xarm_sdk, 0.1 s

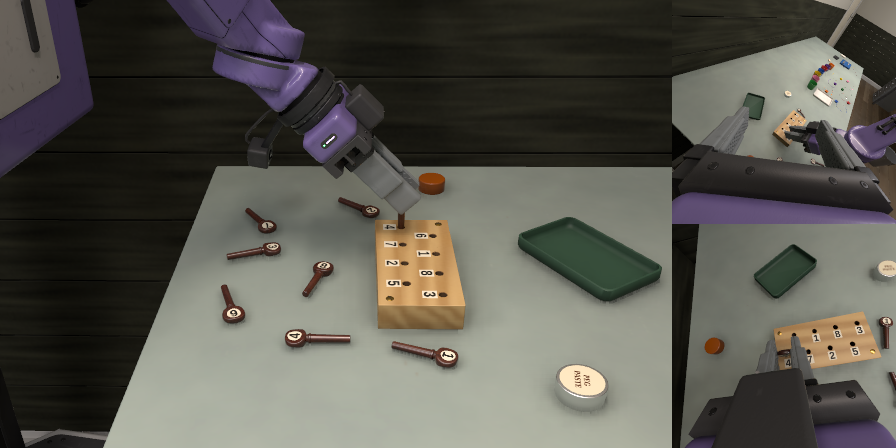R 526 60 852, 69 9 -72, 14 -99 0, 21. L 521 217 1073, 50 -75 -44, -76 -62 18, 94. Camera 585 -621 1202, -17 85 -50, 98 18 -1
right.set_servo_cartesian([525.6, 59.8, 852.3, 180.0, -43.9, 7.9])
right.set_gripper_position(188)
left.set_servo_cartesian([520.9, 216.8, 1072.6, 157.7, -61.4, -31.3])
left.set_gripper_position(850)

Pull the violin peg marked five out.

right.set_servo_cartesian([525.4, 60.0, 854.2, 180.0, -43.8, 8.0])
right.set_gripper_position(0)
left.set_servo_cartesian([520.9, 216.9, 1072.5, 157.7, -61.4, -31.2])
